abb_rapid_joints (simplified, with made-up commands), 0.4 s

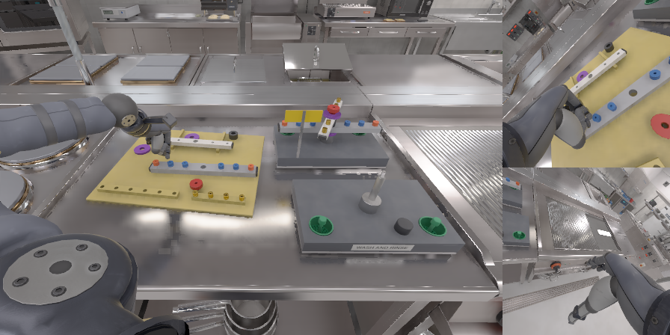R joints 126 69 -81 108 -88 98 -140, 459 -327 350, 0 0 -100, 100 0 0, 96, tips 15 -12 123, 21 106 124, 4 106 125, -13 107 122, -28 104 102. L joints 67 109 -78 104 73 -48 38, 386 633 63, 0 0 -100, -84 -54 0, 0, tips 21 -44 80, 17 -48 125, 6 -44 75, -10 -40 66, -23 -38 59. Torso joints 677. Base. Head 41 39. Camera 115 58 499, 58 51 -64, 66 -75 0
T_ROB_R: MoveAbsJ [126.1,68.5,-81.1,108.2,-87.7,97.8,-140.2], v10, fine, tool0;
T_ROB_R: g_MoveTo 96.0;
T_ROB_R: Set_thumb [14.9,-12.0,123.1];
T_ROB_R: Set_index [21.1,105.6,124.2];
T_ROB_R: Set_middle [3.9,106.3,125.3];
T_ROB_R: Set_ring [-12.6,106.7,121.6];
T_ROB_R: Set_little [-28.1,104.4,102.2];
T_ROB_L: MoveAbsJ [67.3,109.4,-78.0,104.1,72.6,-47.8,38.3], v10, fine, tool0;
T_ROB_L: g_MoveTo 0.0;
T_ROB_L: Set_thumb [21.2,-43.9,80.3];
T_ROB_L: Set_index [17.2,-48.4,124.6];
T_ROB_L: Set_middle [5.9,-43.7,74.6];
T_ROB_L: Set_ring [-10.0,-39.8,65.9];
T_ROB_L: Set_little [-22.6,-38.4,59.4];
Set_torso [676.9];
Set_base [0.0,0.0,0.0];
Set_head [41.4,39.5];

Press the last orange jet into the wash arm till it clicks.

T_ROB_R: MoveAbsJ [126.0,68.7,-81.1,108.2,-87.8,97.7,-140.2], v10, fine, tool0;
T_ROB_L: MoveAbsJ [66.8,112.1,-80.5,100.4,78.0,-43.2,30.7], v150, fine, tool0;
T_ROB_L: Set_thumb [21.6,-44.3,80.6];
T_ROB_L: Set_index [17.4,-48.3,125.0];
T_ROB_L: Set_middle [5.8,-43.4,74.8];
T_ROB_L: Set_ring [-10.0,-39.5,66.5];
T_ROB_L: Set_little [-22.6,-38.4,59.3];
